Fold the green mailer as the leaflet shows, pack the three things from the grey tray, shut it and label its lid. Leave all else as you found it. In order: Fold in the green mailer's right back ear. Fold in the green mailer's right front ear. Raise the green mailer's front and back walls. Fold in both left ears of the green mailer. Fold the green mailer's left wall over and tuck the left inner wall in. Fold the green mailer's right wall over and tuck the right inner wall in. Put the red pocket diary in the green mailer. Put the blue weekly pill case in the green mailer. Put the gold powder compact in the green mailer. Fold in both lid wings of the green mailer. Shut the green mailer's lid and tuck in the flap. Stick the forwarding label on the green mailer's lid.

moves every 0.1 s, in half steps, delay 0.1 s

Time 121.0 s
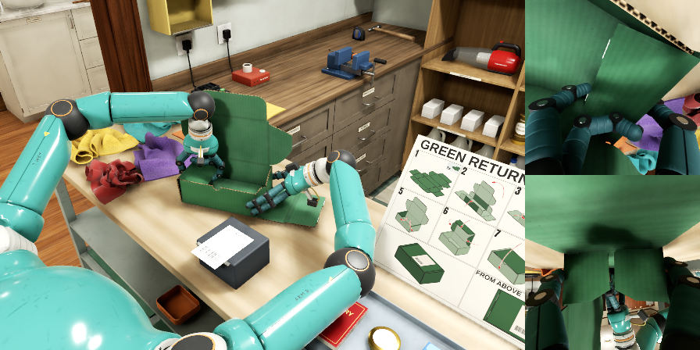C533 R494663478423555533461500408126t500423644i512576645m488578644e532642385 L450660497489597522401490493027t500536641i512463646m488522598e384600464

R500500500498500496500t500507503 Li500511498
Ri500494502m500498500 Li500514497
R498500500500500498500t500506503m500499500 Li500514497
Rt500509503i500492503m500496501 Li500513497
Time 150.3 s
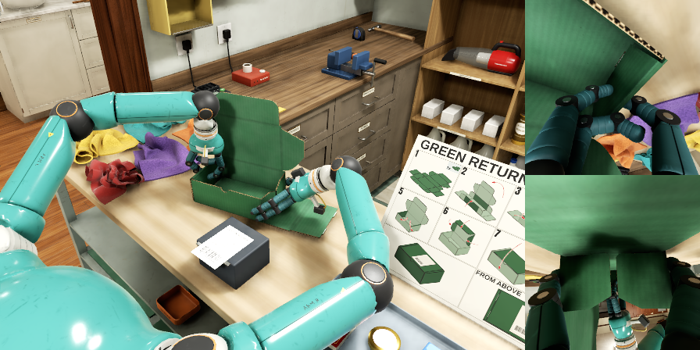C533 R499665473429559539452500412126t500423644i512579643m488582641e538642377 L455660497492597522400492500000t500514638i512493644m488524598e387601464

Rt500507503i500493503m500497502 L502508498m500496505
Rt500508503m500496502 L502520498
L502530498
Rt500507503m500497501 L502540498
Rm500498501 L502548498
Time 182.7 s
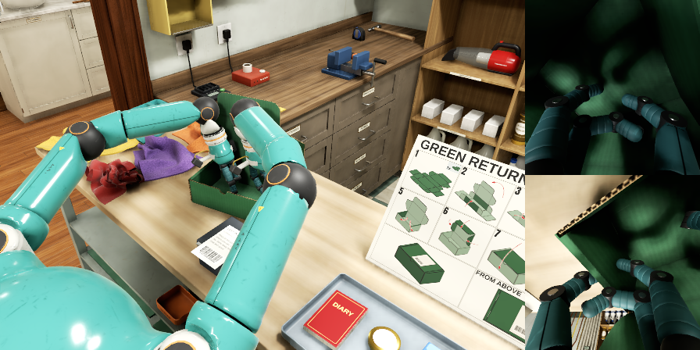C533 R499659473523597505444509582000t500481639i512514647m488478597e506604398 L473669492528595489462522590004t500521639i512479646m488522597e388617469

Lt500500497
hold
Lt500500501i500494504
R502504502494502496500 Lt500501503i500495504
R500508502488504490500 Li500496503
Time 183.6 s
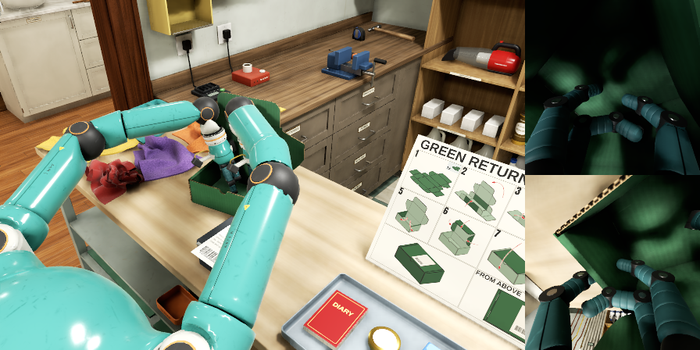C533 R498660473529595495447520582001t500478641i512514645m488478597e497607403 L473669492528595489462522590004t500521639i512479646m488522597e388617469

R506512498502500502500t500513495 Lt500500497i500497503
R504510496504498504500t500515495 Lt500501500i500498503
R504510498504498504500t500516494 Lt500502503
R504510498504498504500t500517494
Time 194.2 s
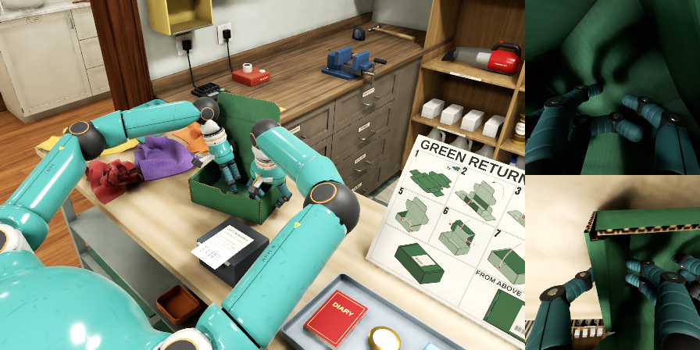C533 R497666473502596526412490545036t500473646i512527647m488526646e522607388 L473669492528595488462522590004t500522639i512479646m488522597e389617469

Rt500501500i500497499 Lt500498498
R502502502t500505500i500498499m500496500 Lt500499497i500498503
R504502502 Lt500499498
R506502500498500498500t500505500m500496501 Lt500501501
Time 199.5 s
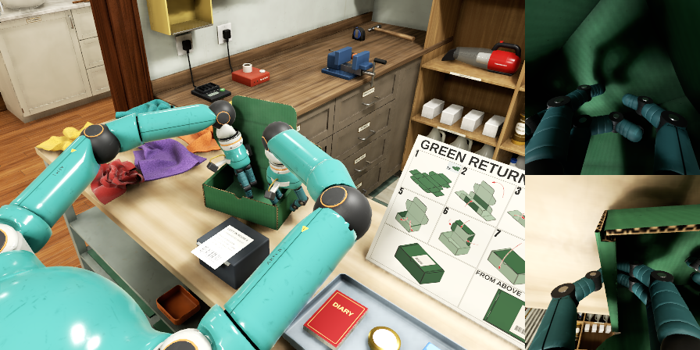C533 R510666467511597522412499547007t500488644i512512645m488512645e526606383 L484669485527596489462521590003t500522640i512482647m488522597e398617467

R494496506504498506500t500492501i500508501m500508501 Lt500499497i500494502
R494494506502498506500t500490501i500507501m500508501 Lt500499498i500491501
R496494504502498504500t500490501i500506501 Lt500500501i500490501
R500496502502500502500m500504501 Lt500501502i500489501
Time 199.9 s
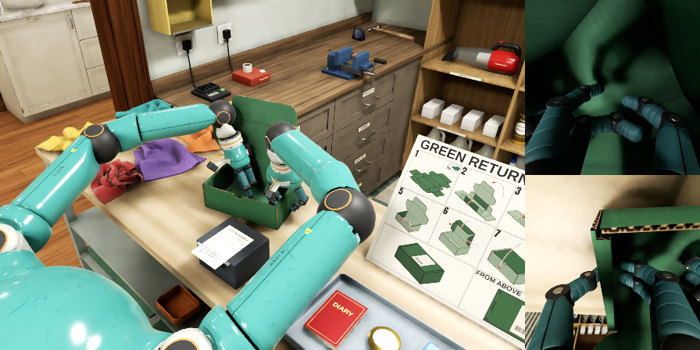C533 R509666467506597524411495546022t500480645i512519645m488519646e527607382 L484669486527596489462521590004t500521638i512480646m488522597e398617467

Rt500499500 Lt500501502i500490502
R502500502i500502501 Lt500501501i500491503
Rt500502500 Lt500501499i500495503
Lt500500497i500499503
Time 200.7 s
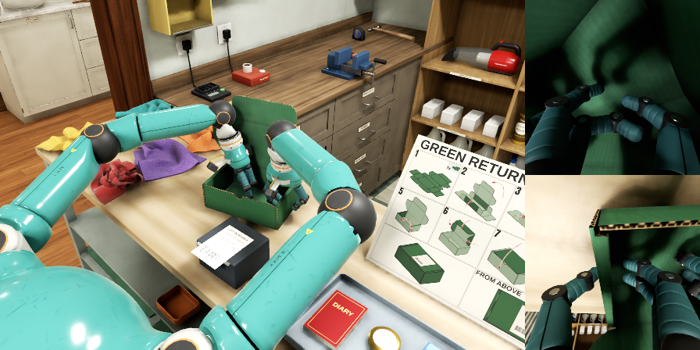C533 R508665468506597525411493546030t500476645i512523647m488522647e528606382 L484669486527596489462521590003t500522637i512481646m488522597e398617467

Lt500501502i500499502
Li500496502
Li500493501
R502494502 Lt500500501i500491501
R502470500 Lt500499499i500490500
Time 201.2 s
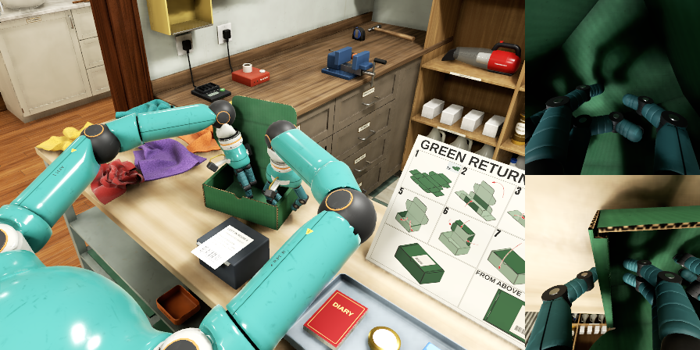C533 R508665467506597525411493546030t500476645i512523647m488522647e528606382 L484669486527596489462521590004t500522639i512480646m488522597e398617467

R502444500496500500500 Lt500498497i500490501
R506432502486500500500e466472520 Lt500500497
R512438500476502498500e450474536 Lt500500497i500495503
R526454494468502496500 Lt500501501i500500503
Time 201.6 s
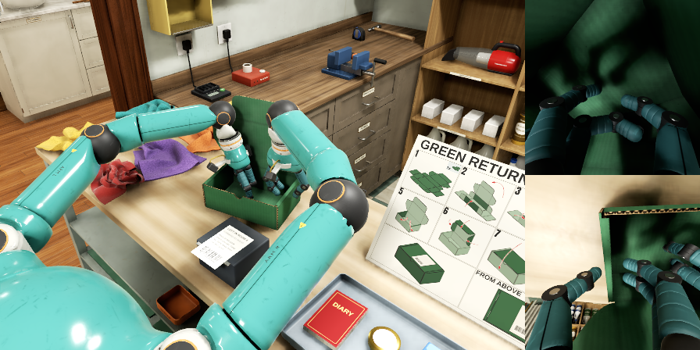C533 R509653467506598518411496546030t500476645i512523647m488522647e524603383 L484669486527596489462521590004t500520636i512477644m488522597e398618467

R536474488466502496500 Lt500501503i500505503
R526502492478502498500 Lt500502504i500509502
R508524498 Li500509502
R502528502 Li500507502
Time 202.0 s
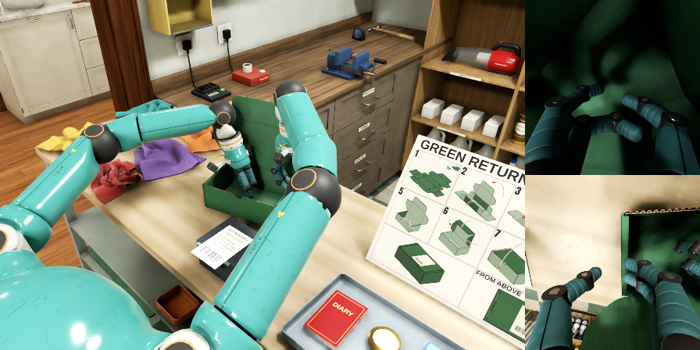C533 R514649465507600500412507547030t500476645i512523647m488522647e515602391 L484669486527596489462522590004t500522639i512481646m488522597e398618467

R502528502 Lt500499499i500503502
R504536502 Lt500499499i500499502
R504540502i500503502m500503501 Lt500500501i500495501
R506538500i500505503 Lt500501501i500492501
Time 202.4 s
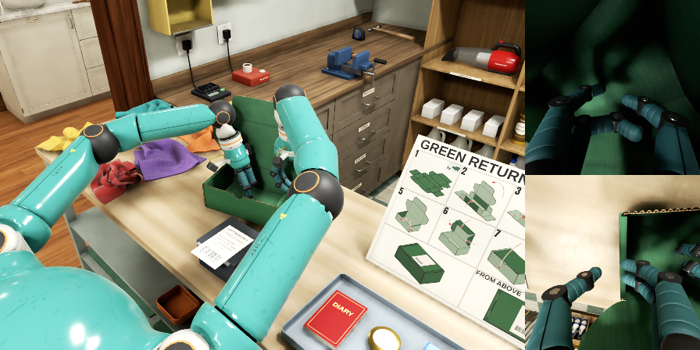C533 R513651465506600501412505547027t500476645i512519644m488520645e516603391 L484669485528595489462522590003t500522639i512482647m488522597e398617467

R508536500i500507504m500505502 Li500490500
Ri500508505m500507503 Li500489500
Ri500509505 Lt500499497i500489501
Ri500510505m500508503 Lt500501497i500490503
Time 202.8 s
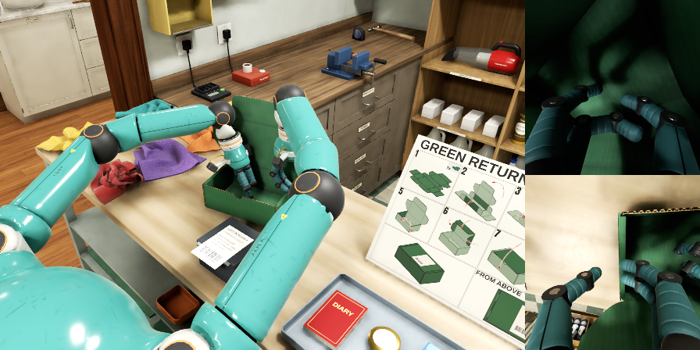C533 R513651465506600502412505547026t500476645i512519644m488519645e516603391 L484669486527596490462521590004t500520638i512478645m488522597e398618467

Ri500511506m500509504 Lt500503497i500494503
R508530500i500512506m500510504 Lt500501500i500500503
R508504500i500512506m500510504 Lt500501503i500505503
R504478496500504496500i500512506m500510504e494480494 L502506500i500508502
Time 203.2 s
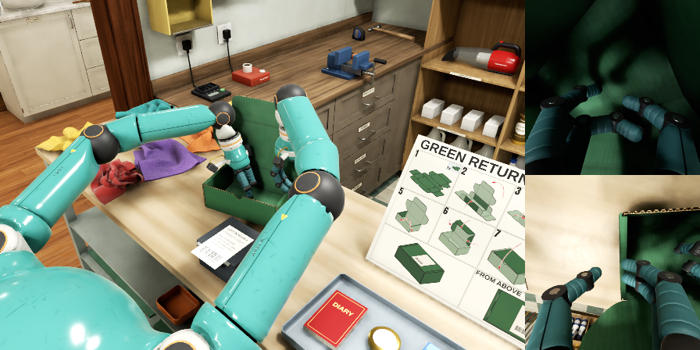C533 R514650465506600501412505547029t500476645i512521645m488522646e516603391 L484669486527596489462521590005t500522636i512478645m488522597e398618467

R494460484518518498500i500510504m500504501 L502472502t500500503i500508502
R488448468532530500500i500499499m500496498 L500432502502498502500t500500502i500506502
R490464470524524500500i500493497m500494498 L494402496504486502500i500499501e502444482
R494486486510510500500i500493497 L484400496506472504500i500495500e490438482
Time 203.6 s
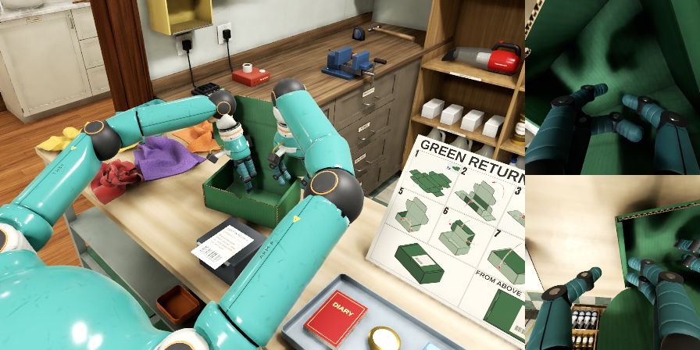C533 R513642461508599513420498560035t500476645i512529649m488526648e522597382 L484660486526596490460520589002t500522640i512485648m488522597e399615465

L474428498508452504500i500494499e474442488
Ri500498499 L468458496508436506500e466448490
L464474494508430508500
L466478492508432508500
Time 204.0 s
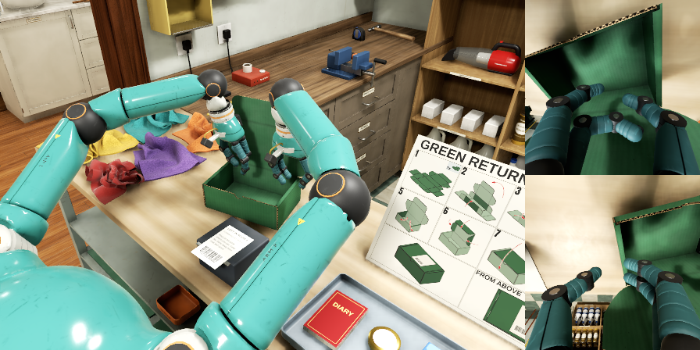C533 R512642460508599515421497561031t500476645i512524647m488524647e523596379 L478646486523597505429513569005t500522640i512480647m488522597e394602462

L478488496506454504500i500499500
L492496500
hold
hold
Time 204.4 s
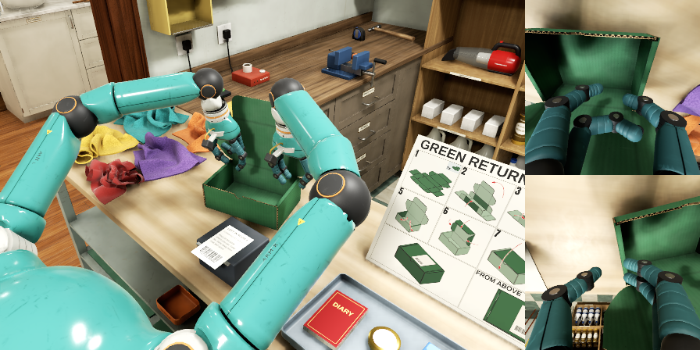C533 R512641460508599515421497561031t500476645i512523647m488524647e523596379 L474643485518597515413509548005t500522640i512479647m488522597e391597461

hold
hold
R500500500
R498498500
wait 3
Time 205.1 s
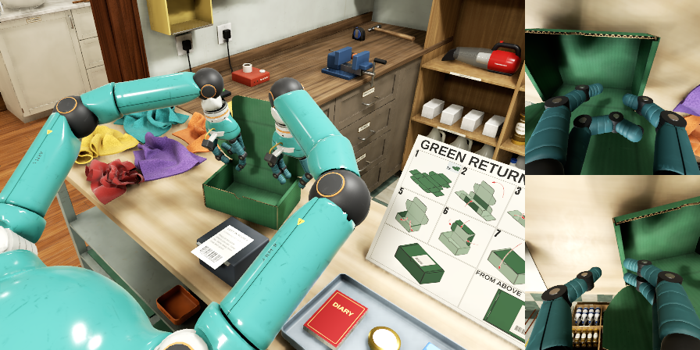C533 R512641460508599515421497561031t500476645i512523647m488524647e523596379 L474643485518597514413509548005t500522640i512479647m488522597e391597461

R508500452498476500500t500493500i500507500m500507500 L462490506504506502500t500533505i500496500m500473540
R514500406496452500500t500484500i500515500m500515500 L424480512508514502500t500528505m500453549
R516498386496444500500t500477500i500523500m500522500e564502400 L410474514508518500500t500522503e406488510
R512498386494442498500t500474500i500526500m500526500e552504402 L412476516510522500500t500509500e408490504
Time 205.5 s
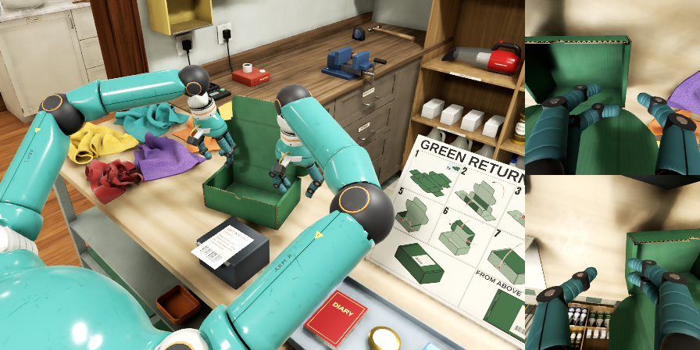C533 R514641448505599515409498542050t500466646i512533647m488533647e530596370 L464640487518597517416507554046t500548645i512476647m488493639e383596462

R514498386494440498500t500472500i500527499m500528499e546512404 L412476518514532502500t500506500e406498500
R516500388494440500500t500473500i500525500m500528499e540518404 L414476516518542502500t500501499e406506498
R518504388494442500500t500484500i500515500 L422474512522550502500t500491499e408510494
R520508388494442498500t500492500i500511499m500510499 L430476512526554500500t500485500e412514490
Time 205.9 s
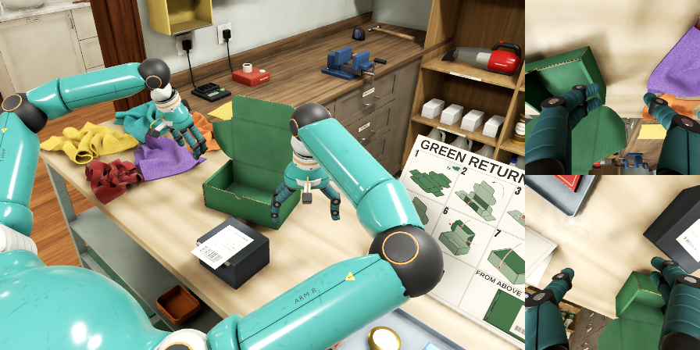C533 R517641424500599514400500501118t500431646i512566647m488567647e540598349 L446635491524594523433499574061t500553646i512475647m488475646e362596463

R524518390494440500500t500495499 L434476514528556500500t500486500e414518486
R530528394494438500500t500497499 L436478514526552500500t500488500
R536538400496440500500t500499499 L462486508516532502500t500488500
R540546404498442500500 L486496502504512502500t500495500
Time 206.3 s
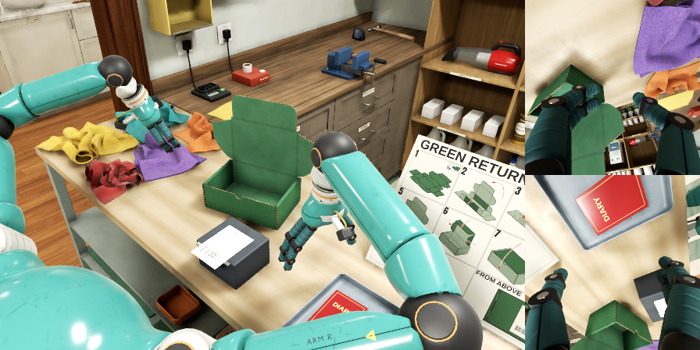C533 R522645400495599510410500457126t500426646i512572647m488573647e545605328 L432630494535589530465483592044t500536646i512475647m488475646e344600460

R544550408498442500500 Lt500494499i500505499m500505499
R540546416498446500500 Lt500497500i500499500m500499500
R522528448500466500500 Lt500495499i500502499m500502499
R508510480 Lt500489498i500506498m500506499
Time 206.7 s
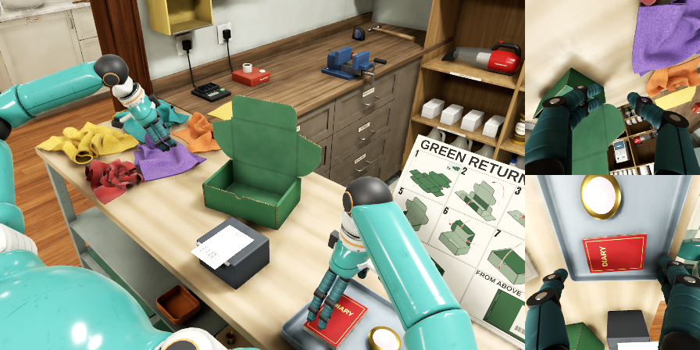C533 R530655381492599507433500426126t500426645i512573646m488573647e544614307 L432629494535589529468482593036t500529645i512476647m488477646e342600460

Lt500499500i500499500m500499500
Lt500501501i500496501m500497501
R498506502 Li500495501m500495501
R492534508
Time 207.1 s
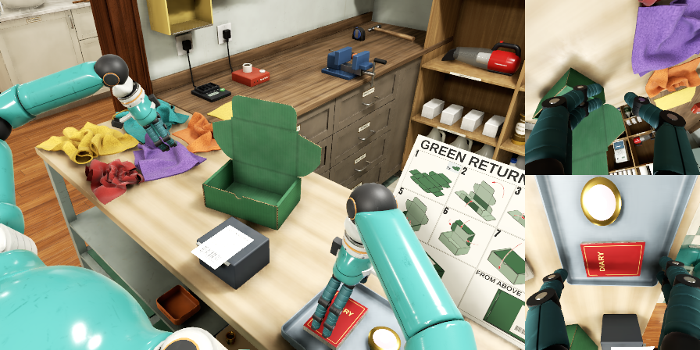C533 R531655381492599507435500424126t500426645i512573646m488573647e543615304 L432629494534589529468482593033t500526645i512476646m488476646e342600460

R486560514
R488556510
R494538504500500500500
R500528500 L500500500
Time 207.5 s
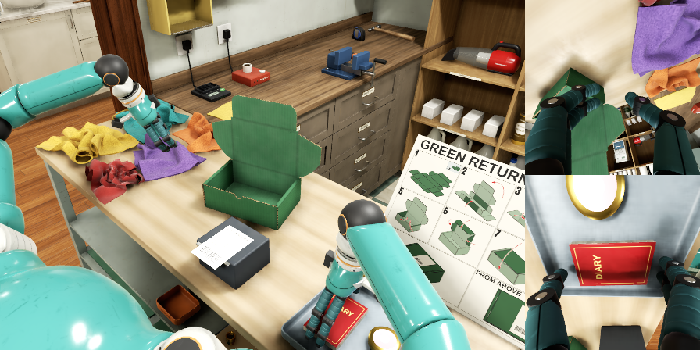C533 R529665382492599507435500424126t500426645i512573646m488573647e543615305 L432629494534589529468482593035t500527645i512475646m488475646e342600460

R500524500
R500514500
Ri500499501
hold
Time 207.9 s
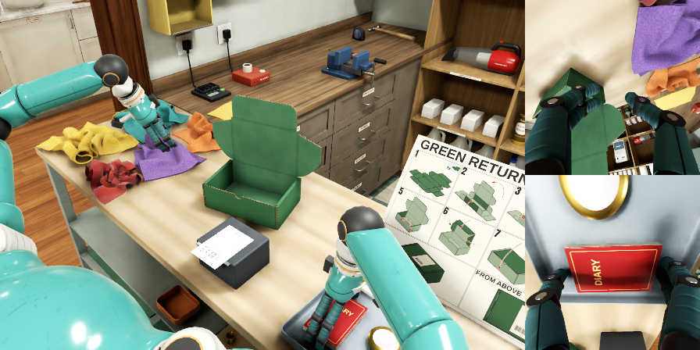C533 R529668383491599506435499424126t500425645i512575646m488573647e543615305 L432630494534589529468482593035t500527645i512475646m488475646e342600460

Rt500500501i500498502
Rt500506501i500493501m500496500
Ri500496501m500495500
Ri500494501m500495500
Rt500506501i500492502m500495500
Rt500507501m500495500
Ri500491502m500494500
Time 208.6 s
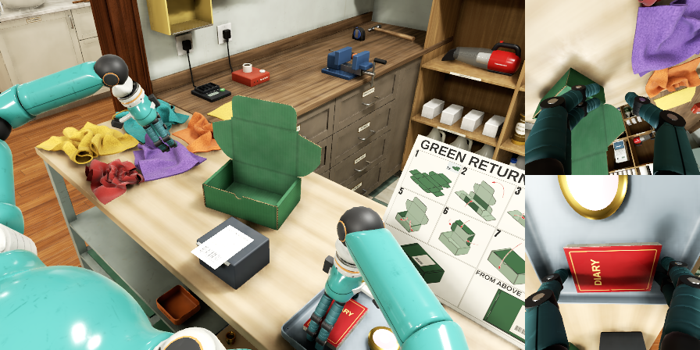C533 R528668382492599506435499424126t500427644i512574645m488567646e543616305 L431629494534589529468482593035t500527645i512475646m488475646e342600460

R500510500i500491502m500494500
Rt500506501i500490502m500493501
Rt500506501m500493501
Rt500504501i500489502m500492501
Rt500501501
Ri500489503m500492501
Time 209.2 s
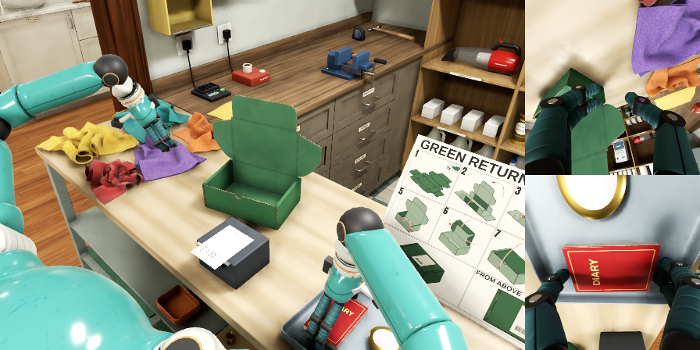C533 R528668382492599507435500424121t500430644i512572644m488563646e543616305 L431629494535589529468482593035t500527645i512475646m488475646e342600460

Ri500489503m500492501
Rt500502501i500489502m500492501
Rm500492501
Ri500489502m500497501
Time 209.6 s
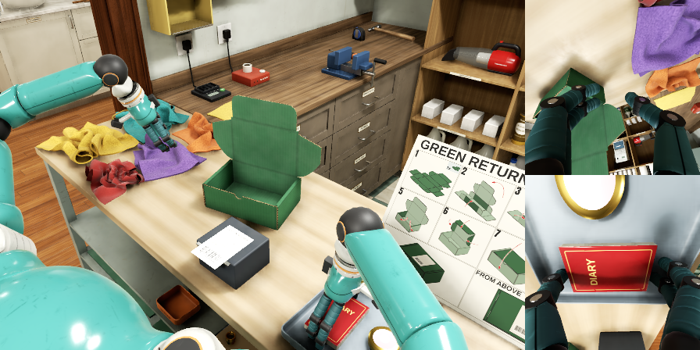C533 R528668382491599506435499424119t500429644i512569644m488559646e543616305 L431629494535589529468482593035t500527645i512475646m488475646e342600460

Ri500488503
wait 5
Rt500504501i500493503
Rt500516504i500484504m500489502
Rt500528504i500474504m500479501
Rt500537503i500466504m500471501
R502510500
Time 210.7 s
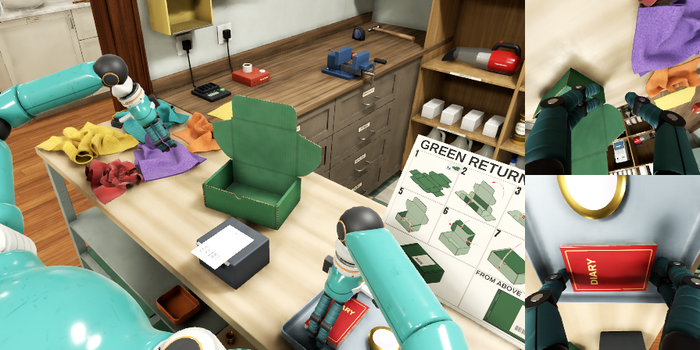C533 R528668382492599506435499424114t500432645i512567645m488559646e543615305 L431629494535589529468482593035t500527645i512475646m488475646e342600460

R502496502t500535501i500471502m500470500
R502476502
R498442508
R494422512
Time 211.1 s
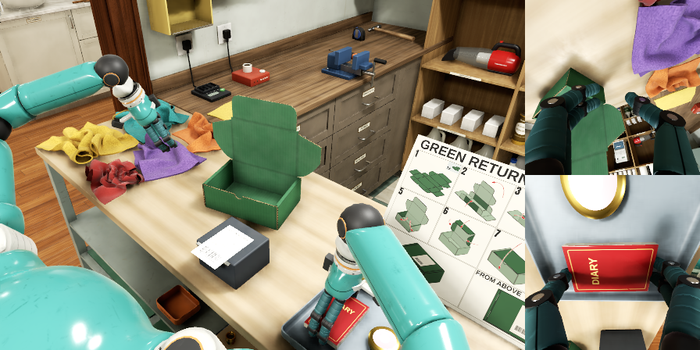C533 R529666383492599506435499424109t500435646i512561646m488560646e543615305 L432630494534589529468482593035t500527645i512475646m488475646e342600460

R496444510
hold
R500498500
hold
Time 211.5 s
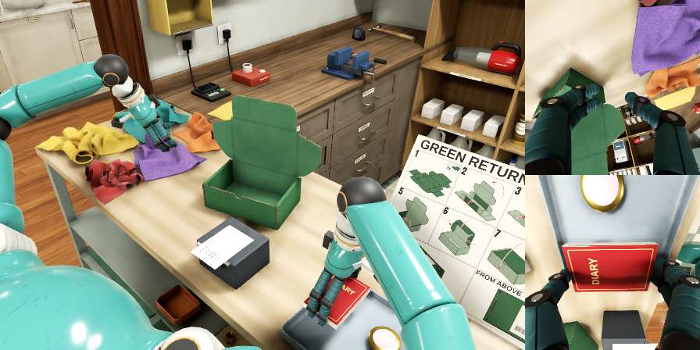C533 R528655384492599507435500424109t500435646i512561646m488560646e544613308 L432629494534589529468482593035t500527645i512475646m488475646e342600460

R496496506500506500500
R482480542500538500500
R466464580500572500500e508464586
R456460602500584500500
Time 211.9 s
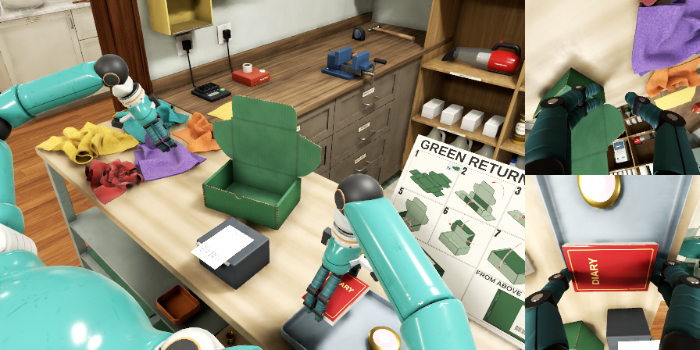C533 R526653388493599508426500432109t500435646i512561646m488560646e545612312 L432629494534589529468482593035t500527645i512475646m488475646e342600460

R454462604500582500500
R452472606500574500500
R452480608502560500500
R450490612502548500500e466464614
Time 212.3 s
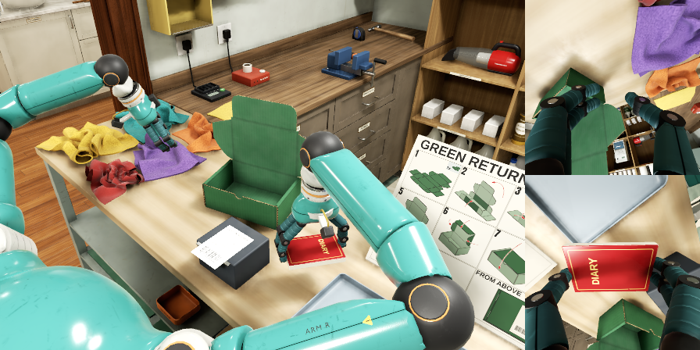C533 R517646410498600510401500485109t500435646i512561646m488560646e544603336 L432629494534589529468482593035t500527645i512475646m488475646e342600460

R452496612502540500500e458470610
R452498612500536500500e450478610
R452502610500534500500e442486606
R450502612502534500500e432488604
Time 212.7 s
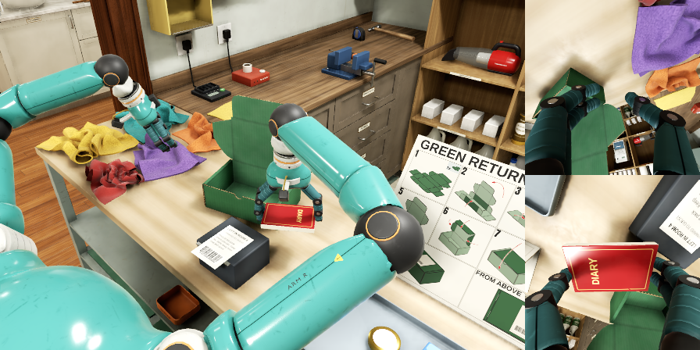C533 R506644435502600510401500517109t500435646i512561646m488560646e535597361 L432630494534589529468482593035t500527645i512475646m488475646e342600460

R452500612502534500500
R452500612502530500500
R454506610502524500500
R458510604502516500500
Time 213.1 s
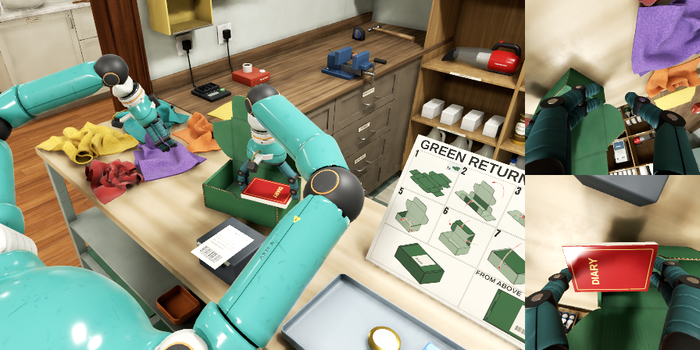C533 R496645459504600509409500541109t500435646i512561646m488560646e519596384 L432629494534589529468482593035t500527645i512475646m488475646e342600460

R462514596
R472512568502502498500
R488506532
Ri500475501
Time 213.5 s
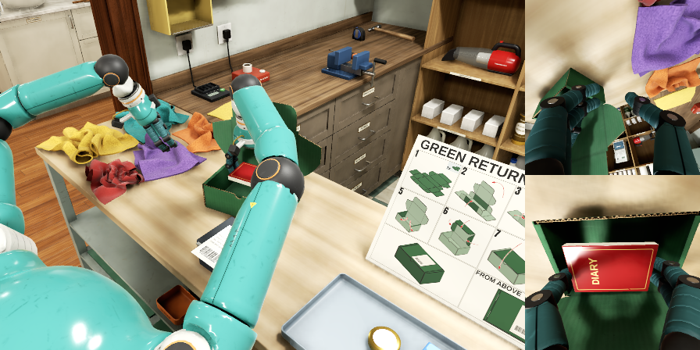C533 R488648478505600508412500548109t500435646i512561646m488560646e499603401 L432630494534589529468482593035t500527645i512475646m488475646e342600460

hold
hold
hold
R500534500e514506498
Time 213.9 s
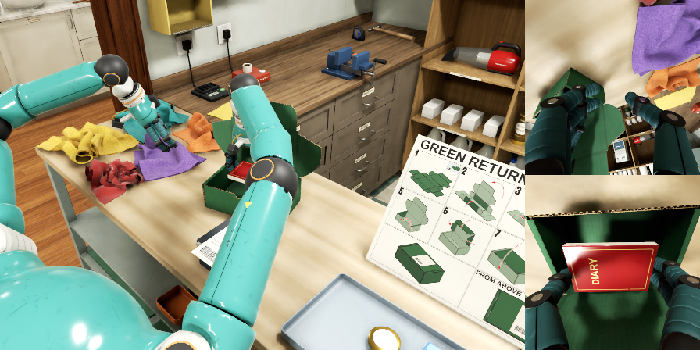C533 R488648479505599509412500548109t500435646i512561646m488560646e498603402 L432629494534589529468482593035t500527645i512475646m488475646e342600460

R502566500e524516498
R502580500
R502576500
R500558500
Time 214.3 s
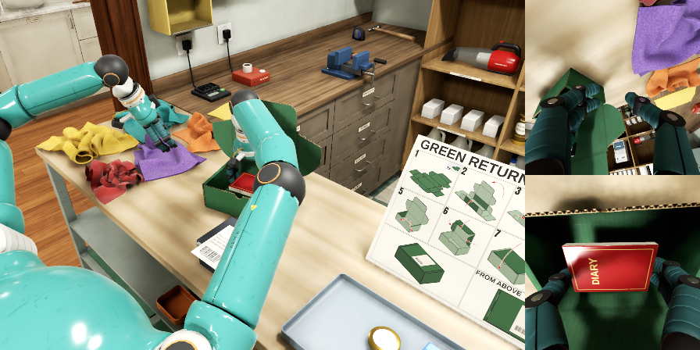C533 R488659479505599509412500548109t500435646i512561646m488560646e502606401 L432630494534589529468482593035t500527645i512475646m488475646e342600460

R500538500
R500518500
R500506500
hold
